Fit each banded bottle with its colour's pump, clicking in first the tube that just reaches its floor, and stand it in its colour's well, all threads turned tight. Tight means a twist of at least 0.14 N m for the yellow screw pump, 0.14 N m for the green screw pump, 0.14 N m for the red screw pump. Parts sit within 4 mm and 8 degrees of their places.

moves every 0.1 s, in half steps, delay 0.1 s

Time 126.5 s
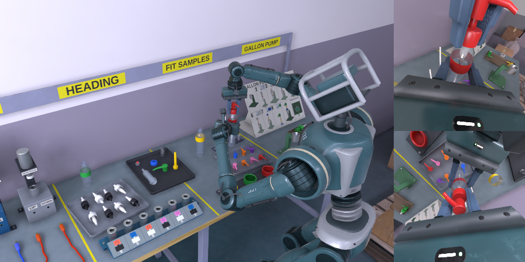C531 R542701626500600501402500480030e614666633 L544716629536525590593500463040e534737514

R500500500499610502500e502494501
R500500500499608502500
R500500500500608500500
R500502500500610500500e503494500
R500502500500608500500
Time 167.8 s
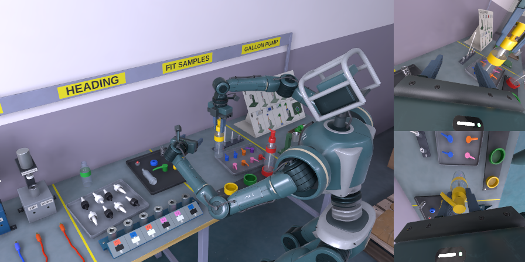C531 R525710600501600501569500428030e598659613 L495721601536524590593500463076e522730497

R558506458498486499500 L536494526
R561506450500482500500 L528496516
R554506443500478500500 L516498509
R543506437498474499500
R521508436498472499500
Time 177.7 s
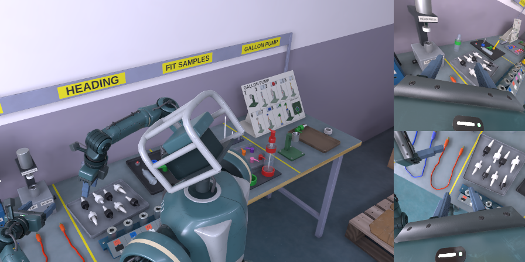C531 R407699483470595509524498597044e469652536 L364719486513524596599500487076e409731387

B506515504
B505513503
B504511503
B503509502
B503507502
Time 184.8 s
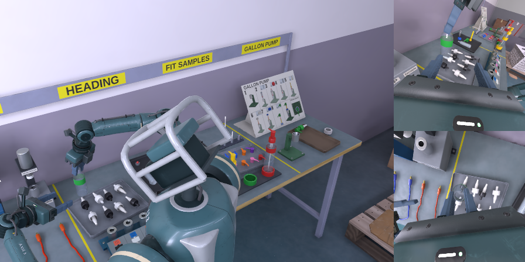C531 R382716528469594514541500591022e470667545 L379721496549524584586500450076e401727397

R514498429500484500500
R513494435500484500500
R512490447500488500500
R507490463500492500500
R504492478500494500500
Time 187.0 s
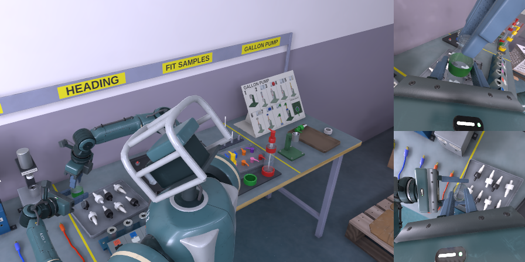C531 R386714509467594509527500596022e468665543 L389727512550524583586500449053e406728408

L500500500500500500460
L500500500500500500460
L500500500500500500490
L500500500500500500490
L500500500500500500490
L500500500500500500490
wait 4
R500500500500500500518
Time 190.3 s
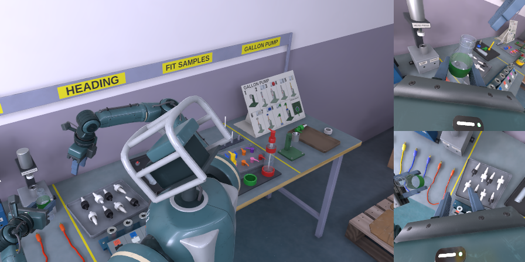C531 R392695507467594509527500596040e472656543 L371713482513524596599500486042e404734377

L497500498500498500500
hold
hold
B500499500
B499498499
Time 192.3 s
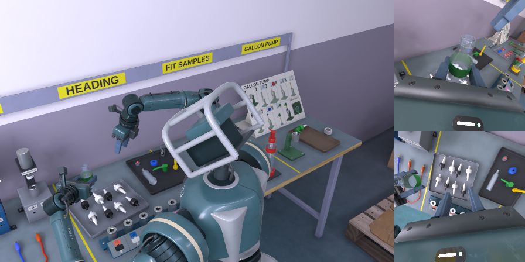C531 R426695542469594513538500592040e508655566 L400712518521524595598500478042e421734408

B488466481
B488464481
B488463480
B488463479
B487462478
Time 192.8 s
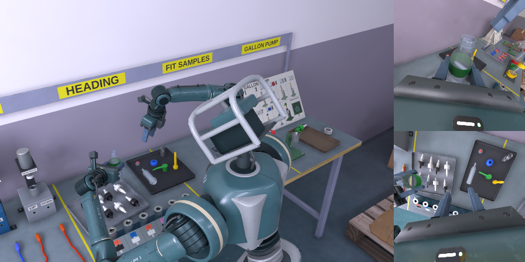C531 R451695562470594515545500589040e533655580 L423712541528524593596500471042e435734429

B487461479
B487462479
B487462479
B487461478
B487462479
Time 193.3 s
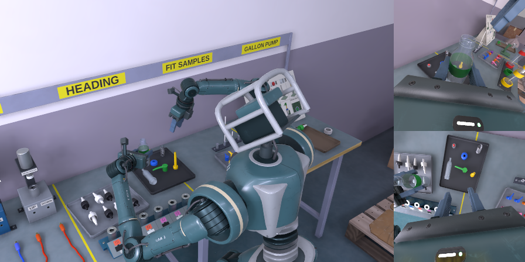C531 R478695582471594518552500585040e562655593 L449712563536524590593500463042e452734450

B487462479
B488463479
B488464480
B488464480
B489465481
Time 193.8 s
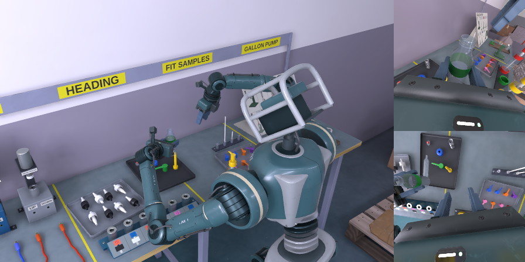C531 R504695597472594520559500581040e591655603 L473712580543524587590500456042e470734470

B489467482
B490469483
B490470483
B491472484
B491473485
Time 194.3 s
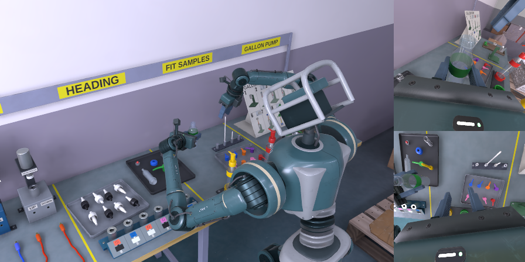C531 R529695610474594522564500577040e617655609 L497712595549524584587500450042e486734485

B492475487
B493477488
B493480489
B494482490
B495484491
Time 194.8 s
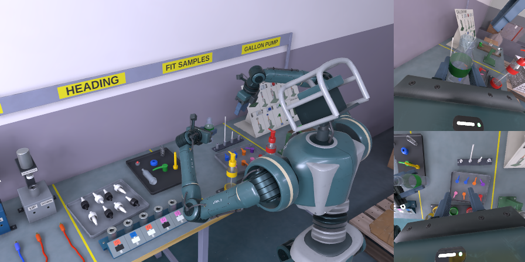C531 R550695619475594523568500573040e636655613 L517712606553524581584500445042e499734496

B496487492
B496489494
B497492496
B498494497
hold
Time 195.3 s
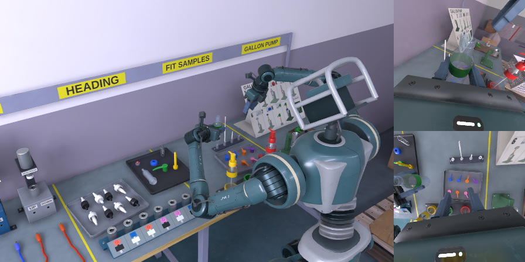C531 R559695622476594524570500572040e646655614 L526712610555524580582500443042e506734501

hold
hold
R508506506501496498500
R521514518502490494500
R540526534504482488500
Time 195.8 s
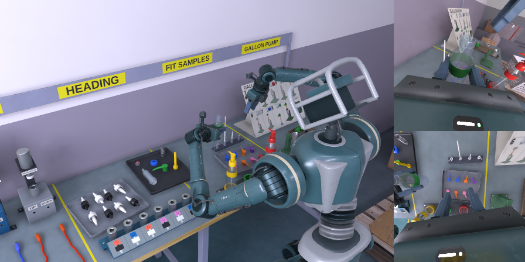C531 R560695623476594524569499572040e648656615 L526712610555524580582500443042e507734501

R556536548507476483500
R571546559508468479500
R579550565508464476500e552522506
R585554569507462473500e554522504
R585554569507460473500e549526504
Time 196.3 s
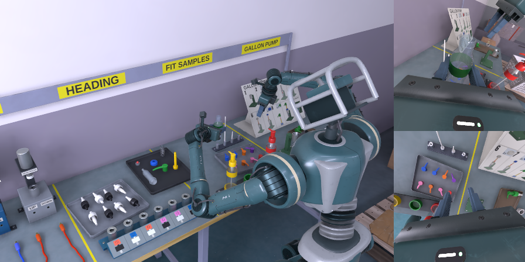C531 R579707638488596525544483588040e659662617 L527712610555524580582500443042e507734502

R585554569504460474500e546526501
R585554569503462472500e540524499
R584552568502462474500e533522499
R584552571500460473500e531522498
R583552570500460473500e527520497
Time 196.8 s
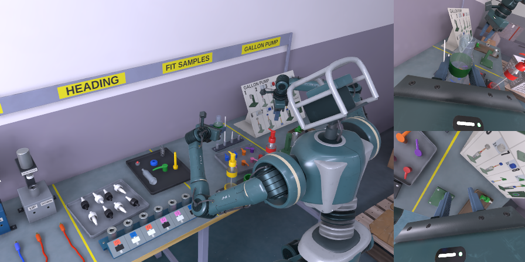C531 R603722657503597525503475597040e671669617 L527712610555524580582500443042e507734501

R583554570499460474500e521520498
R584552568497462473500e516520499
R585552569496462472500e506520502
R583552570494460474500e499522504
R581552569492462474500e496520502
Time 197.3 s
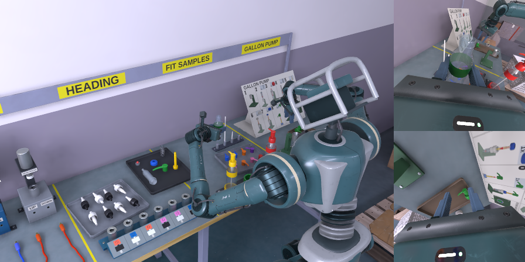C531 R627737676519595525462484591040e676674617 L527712610555524580582500443042e507734501

R574548561492466477500
R561538552494470481500
R543526536496478485500
R525514520499488492500
R511506508
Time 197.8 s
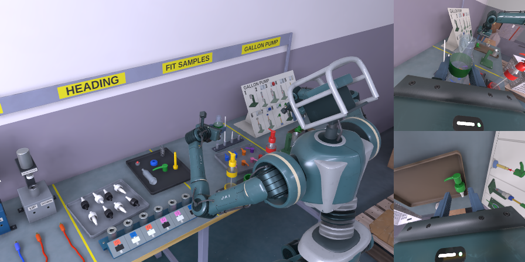C531 R644748689530592525437499578040e674680618 L527712610555524580582500443042e507734501

R502502504500498500500
hold
hold
hold
R505506504500502500497
R513516509500502500497
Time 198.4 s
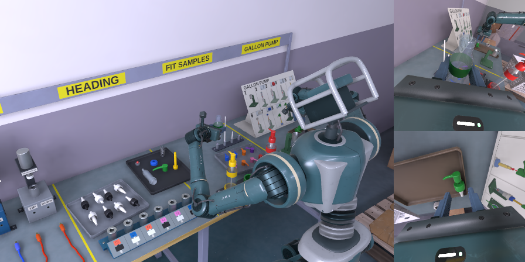C531 R645748690530592525436500577040e673681618 L527712610555524580582500443042e507734501

R520528517
R524536522
R518536516
R510532507
R506520499
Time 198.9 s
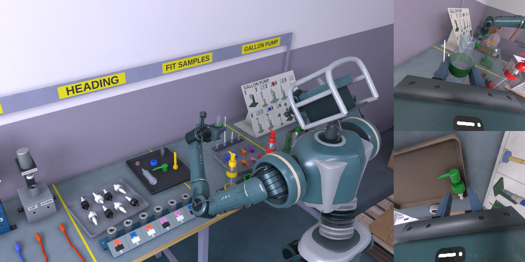C531 R650756694530592525437500577037e671685619 L527712610555524580582500443042e507734501

R505512494
R507506490
R510502490
R509502491
R506508492
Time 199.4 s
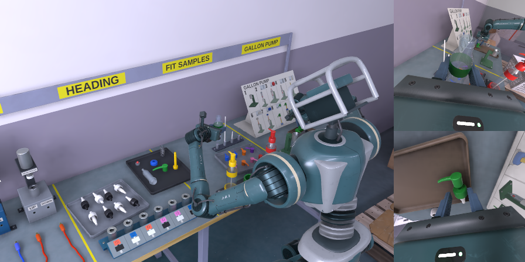C531 R652759693530592525437500577037e674686618 L527712610555524580582500443042e507734501

R504516495
R501518498
R500512500e493496503
Re492492504
hold
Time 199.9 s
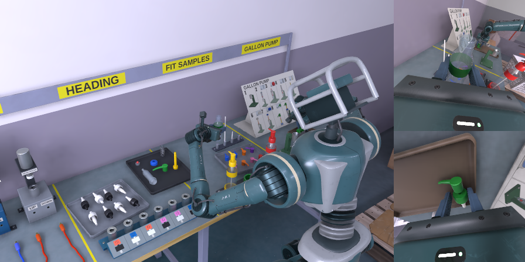C531 R653763692530592525437500577037e674686618 L527712610555524580582500443042e507734501

R500500500500500500463
hold
hold
hold
hold
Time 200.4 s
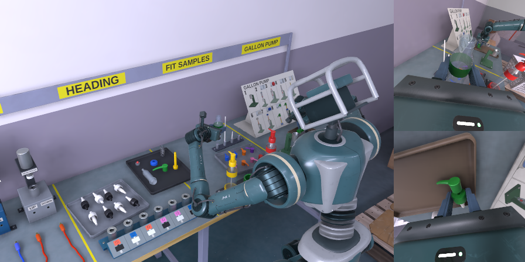C531 R653763692530592525437500577031e674686618 L527712610555524580582500443042e507734501

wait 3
R497486498
R491470496
R472454487504506508500
R443448476511512518500
R404448465519522536500
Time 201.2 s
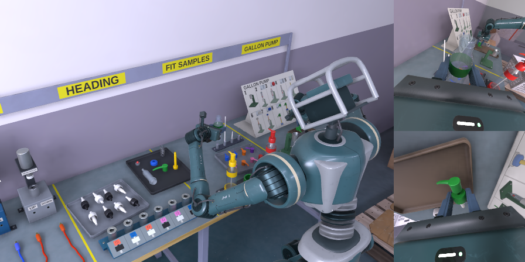C531 R651758691529592525437499578030e676683618 L527712610555524580582500443042e507734501

R372452454521532550500
R360452451520534557500
R356452450518534560500e504490498
R360452451513534561500e494490501
R366454452509532563500
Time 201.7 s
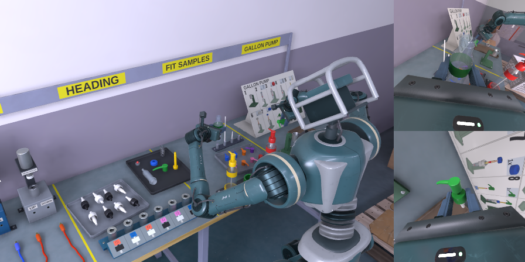C531 R616743679495591541472459587030e681679616 L527712610555524580582500443042e507734501

R372456454503532567500
R384462455499530566500
R393468457496526566500
R404476462493524567500
R417486464488522568500e493534503 Le500498500
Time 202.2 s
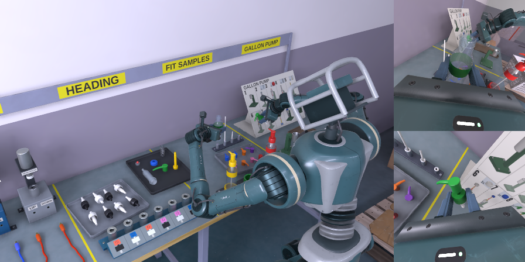C531 R582731666456574551525455586030e677682617 L527712610555524580582500443042e507734502

R432494468485518568500e498542499
R450504474484512563500e506554495
R469512482484508553500
R484512488489506536500
R493508493494504523500
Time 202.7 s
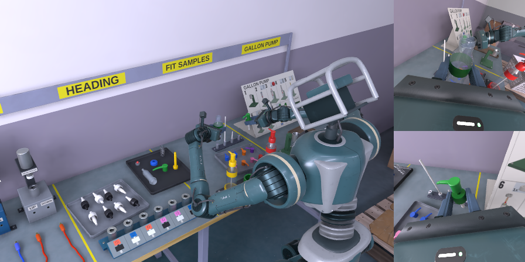C531 R564731659428545552555491583030e677695617 L527712610555524580582500443042e507734501

R497504498497500510500
hold
hold
hold
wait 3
R493500500500504500500
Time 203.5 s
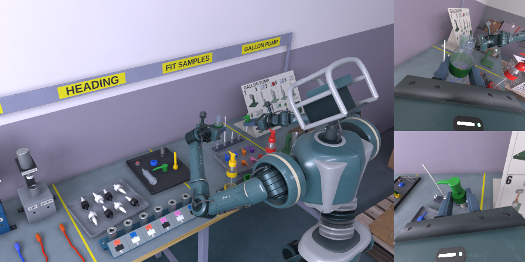C531 R563732658424539552556500583030e678700615 L527712610555524580582500443042e507734501

R484500498500508500500
R471500499500516500500
R457500498500522500500
R447500498500526500500
R444500502500526500500
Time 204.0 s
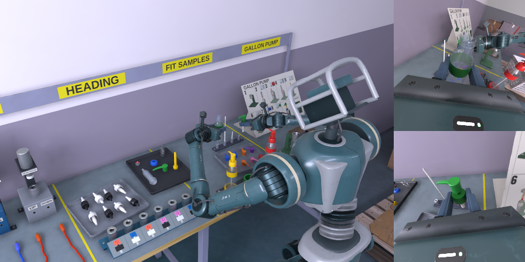C531 R557732657430539560565500576030e670704617 L527712610555524580582500443042e507734501

R451500509500520500500
R465504517500512500500
R480502518
R488502513e487494501
hold
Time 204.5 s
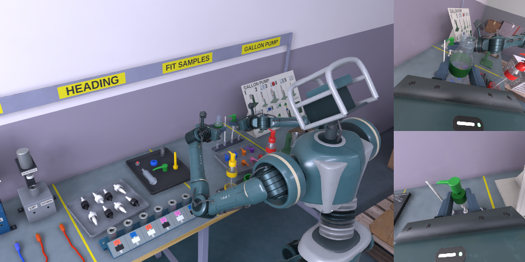C531 R546732660440539570576500565030e654708617 L527712610555524580582500443042e507734501

R497500500
hold
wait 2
R502500501
R502502501
R503504500
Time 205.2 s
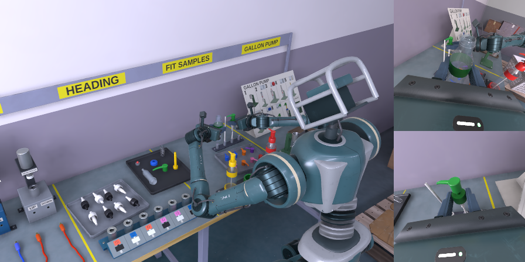C531 R545732661440539570576500565030e653707617 L527712610555524580582500443042e507734501

R501506498
R500508500
R500510500
R500510500
R500510500
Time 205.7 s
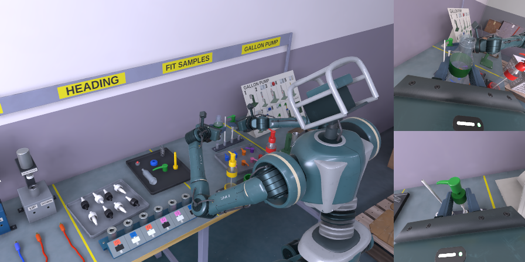C531 R545735661440539570576500565030e653708617 L527712610555524580582500443042e507734501

R500510500
R500512500
R500512500498500499500
R501516498
R503520500497500498500
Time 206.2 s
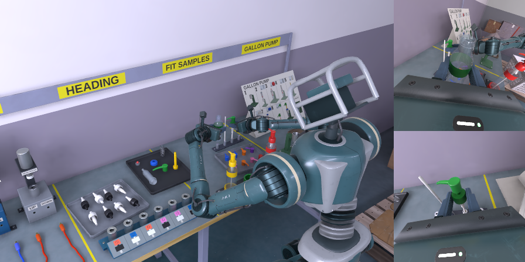C531 R545736661440539570576500565030e653709617 L527712610555524580582500443042e507734501

R503526500495500496500
R502528501
hold
hold
hold
R503522500 L503506507
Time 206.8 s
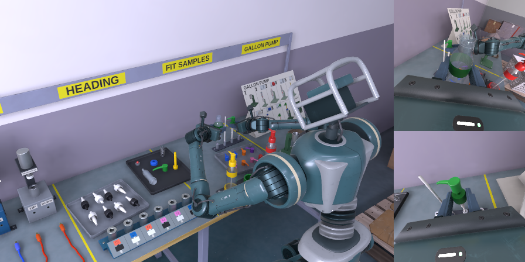C531 R545736661440538570576500565030e653709616 L527712610555524580582500443042e507734501

R503518500 L509512514
R502508501498502499500 L518522526
R502498501 L524528535
R500490500500500500500 L526530536
R500480500 L527528534
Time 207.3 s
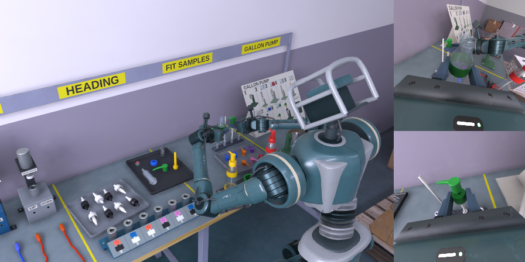C531 R545736661440539570576500565030e653709616 L531717616555524580582500443042e509735504

R500476500e501482506 L521522525
R500476500 L511512515
R500478500 L504506505
R500478500 L502502501
R501464498
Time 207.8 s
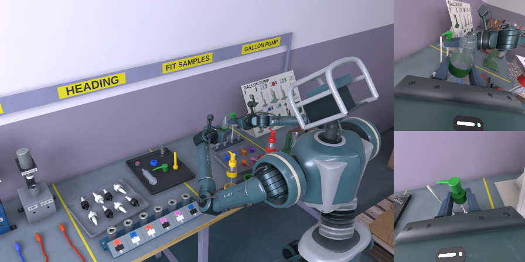C531 R545730661440539570576500565030e653706618 L535721621555524580582500443042e513736508

R503450492500498500500
R518430471498490499500
R530416448498484499500e547452510
R525410432500480500500e544452507
R509416423500478500500e526456504
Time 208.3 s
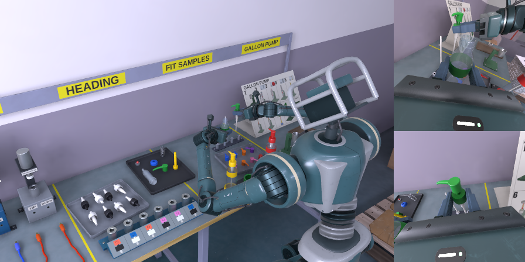C531 R549714655436539566572500570030e659698619 L535721621555524580582500443042e513736508

R496420420498476499500
R487420419500476500500
R483422418500478500500
R482426420500478500500 L500500500
R487434429500480500500
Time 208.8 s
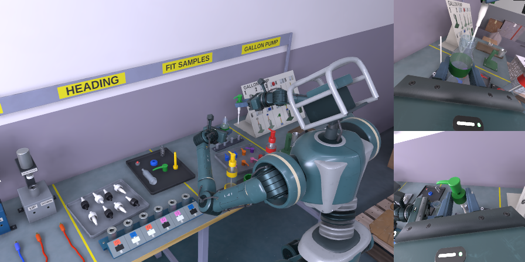C531 R547689631422539549554500584030e661687620 L535721621555524580582500443042e513736508

R492442440502484501500e490466500
R497460460502488501500e496476499
R499478477500492500500e498484499
R501490488
hold
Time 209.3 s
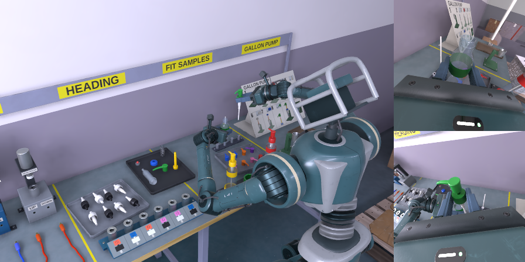C531 R545678619417539540543500590030e659679620 L535721621555524580582500443042e513736508

hold
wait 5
R500500503
hold
R500500500
hold
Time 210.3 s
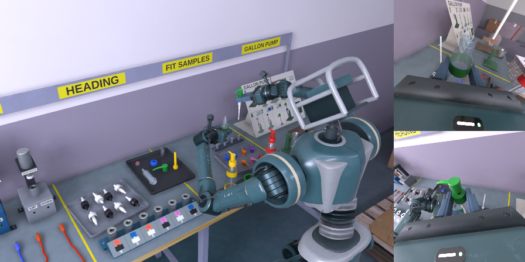C531 R546678619417539540543500590030e659679620 L535721621555524580582500443042e513736508

R498500499
R488494499
R476486500
R457480498
R445478497
R445488497
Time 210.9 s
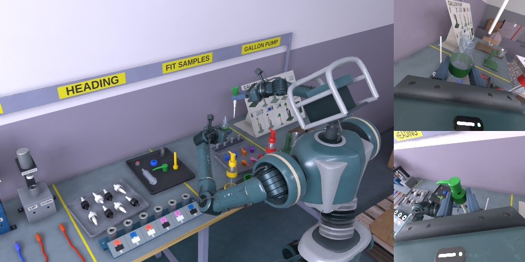C531 R538675619417539540543500590030e653677620 L535721621555524580582500443042e513736508

R454500499502500501500
R470516500
R487532501
R497540500
R500546500
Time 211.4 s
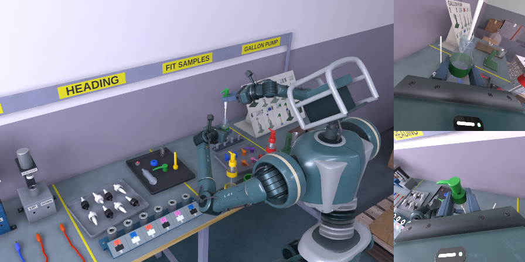C531 R530678619417539540543499590030e643678620 L535721621555524580582500443042e513736508

R500554500e510524503
R500558500
R500544500
R500528500
R500514500
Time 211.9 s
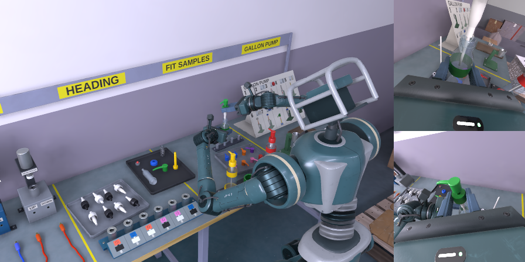C531 R529691619417538540543499590030e645686620 L535721621555524580582500443042e513736508

hold
hold
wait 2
R500504500
R500510500
R503520500
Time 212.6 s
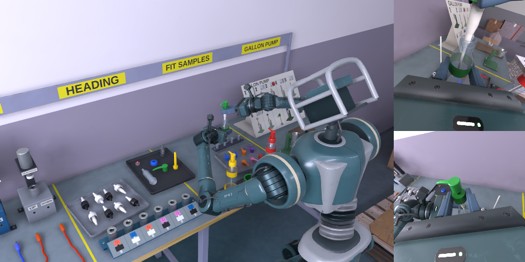C531 R529693619417539540543499590030e645687620 L535721621555524580582500443042e513736508

R503530500
R501532498497500500500
R501530498
R500526500500500500500
R500522500
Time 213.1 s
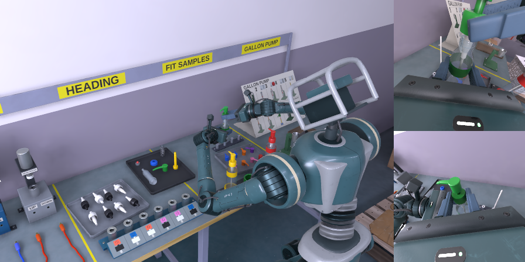C531 R530700619417539539543501590030e646691620 L535721621555524580582500443042e513736508

R500520500
R500516500
R500510500
R500506500
hold
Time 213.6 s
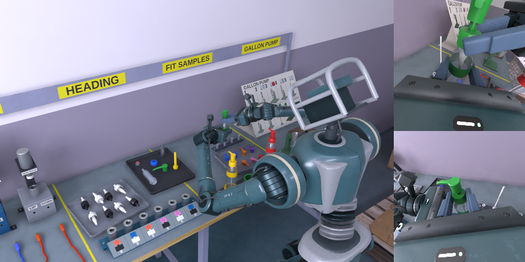C531 R530705619417538539543501590030e647695620 L535721621555524580582500443042e513736508

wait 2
R500502500500500500540
R500502500500500497540
R500502500495500486540e487472501
R498500499489500475540
R500502500480500456537
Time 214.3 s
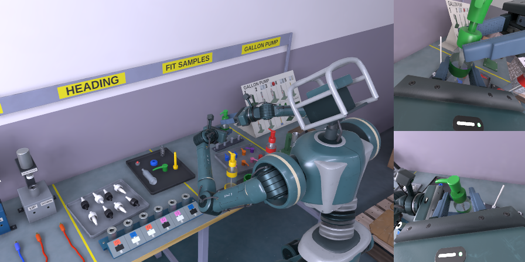C531 R530706619418543539543500590050e646692620 L535721621555524580582500443042e513736508

R502504501473500441500
R501502498470500436500
R504504495468500435500
R505502494470498439500
R505500496473498441500
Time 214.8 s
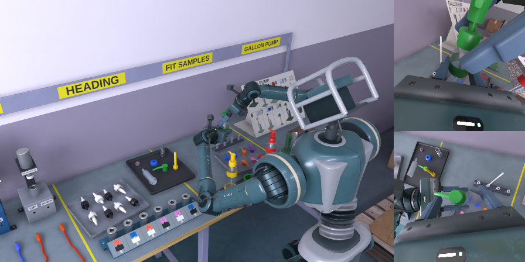C531 R530706619453586522544500590087e629676616 L535721621555524580582500443042e513736508

R504500498480488446500
R504502498484476454500
R504500501490456466500
R503500502495434479500
R503500502499416492500
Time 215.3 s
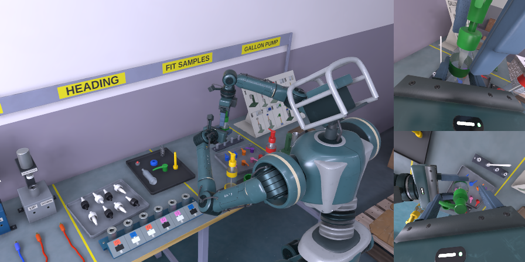C531 R531706617496600501524500597087e605669600 L535721621555524580582500443042e513736508

R500500503500406497462
R500500503500402500500e496494495
R498500499502400501500
R499500502500408503500
R499502502499418502500
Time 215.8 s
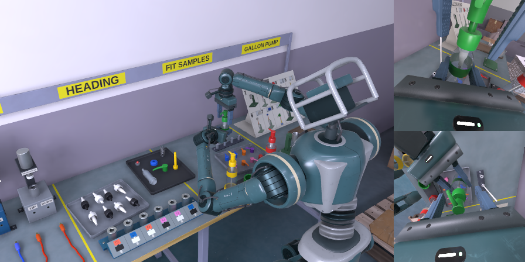C531 R532706617501600499440501580066e601668597 L535721621555524580582500443042e513736508

R500500500500438500500
R501500498502458501500
R500500500502478501500
hold
hold
